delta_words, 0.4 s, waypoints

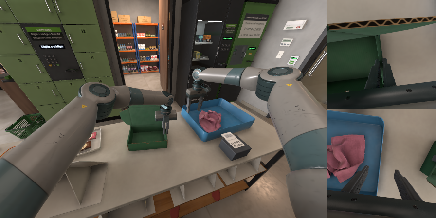R 216 448 646, 0 100 0, -96 0 -28, 75. L 13 550 532, 0 100 -1, 99 0 11, 8. Base. Camera 619, 0 56 83, 100 0 0

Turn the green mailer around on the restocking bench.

R right 0 L left 3 away 21 ccw 10 close 8 B500500500
